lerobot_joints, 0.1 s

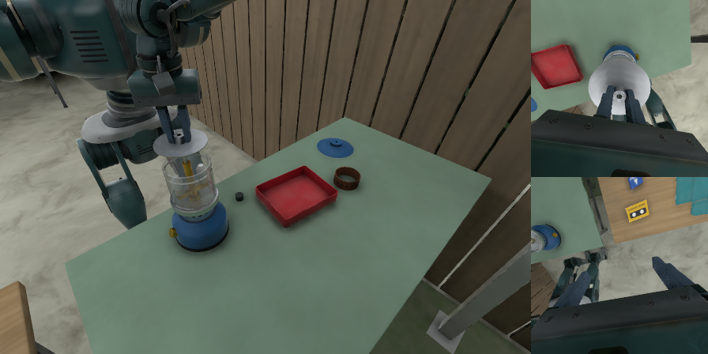R joints 154 -12 119 104 30 75 114, 323 -446 453, 0 0 -100, 0 -100 0, 110. L joints 111 11 -104 96 110 -79 46, 408 -17 299, 0 0 -100, -57 -82 0, 21. Torso joints 436. Base. Camera 858 -179 570, -58 50 -65, 65 76 0
{"right_j1.pos": 153.8, "right_j2.pos": -12.1, "right_j3.pos": 118.7, "right_j4.pos": 104.0, "right_j5.pos": 29.7, "right_j6.pos": 75.0, "right_j7.pos": 113.9, "right_grip.pos": 100, "left_j1.pos": 111.1, "left_j2.pos": 11.3, "left_j3.pos": -103.7, "left_j4.pos": 96.0, "left_j5.pos": 109.8, "left_j6.pos": -79.4, "left_j7.pos": 45.8, "left_grip.pos": 19, "t1.pos": 436.0, "forward.pos": 0.0, "left.pos": 0.0, "turn_left.pos": 0.0}

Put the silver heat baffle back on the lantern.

{"right_j1.pos": 153.8, "right_j2.pos": -12.1, "right_j3.pos": 118.7, "right_j4.pos": 104.0, "right_j5.pos": 29.7, "right_j6.pos": 75.0, "right_j7.pos": 113.9, "right_grip.pos": 100, "left_j1.pos": 110.9, "left_j2.pos": 11.3, "left_j3.pos": -103.8, "left_j4.pos": 96.1, "left_j5.pos": 109.6, "left_j6.pos": -79.2, "left_j7.pos": 45.8, "left_grip.pos": 14, "t1.pos": 436.0, "forward.pos": 0.0, "left.pos": 0.0, "turn_left.pos": 0.0}
